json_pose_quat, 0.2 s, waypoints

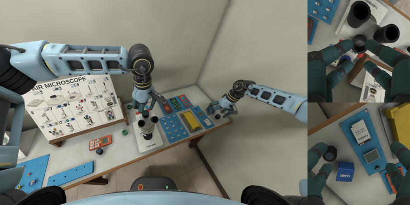R 505 -404 909, -2 17 -99, 9 98 17, 88, tips 19 -52 131, 19 52 131, -19 52 132, -19 -51 131. L 406 35 1097, 2 0 -100, -76 65 -1, 17, tips 19 17 131, 19 -16 131, -19 -16 131, -19 16 131. Base. Head 0 50. Camera 131 -2 1460, 64 0 -77, 0 -100 0
{"right": {"position": [0.505, -0.404, 0.909], "rotation": [0.012, -0.043, -0.995, -0.084], "gripper": 0.088, "thumb": [0.019, -0.052, 0.131], "index": [0.019, 0.052, 0.131], "middle": [-0.019, 0.052, 0.132], "ring": [-0.019, -0.051, 0.131]}, "left": {"position": [0.406, 0.035, 1.097], "rotation": [0.008, -0.420, 0.907, -0.001], "gripper": 0.017, "thumb": [0.019, 0.017, 0.131], "index": [0.019, -0.016, 0.131], "middle": [-0.019, -0.016, 0.131], "ring": [-0.019, 0.016, 0.131]}, "base": [0.000, 0.000, 0.000], "head": [-0.001, 0.872]}

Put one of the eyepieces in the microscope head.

{"right": {"position": [0.521, -0.455, 0.887], "rotation": [0.000, 0.035, -0.999, -0.013], "gripper": 0.089, "index": [0.019, 0.053, 0.131], "middle": [-0.019, 0.051, 0.132], "ring": [-0.019, -0.052, 0.131]}, "left": {"position": [0.405, 0.035, 1.097], "rotation": [0.007, -0.426, 0.905, -0.002]}, "base": [0.000, 0.000, 0.001], "head": [-0.003, 0.871]}
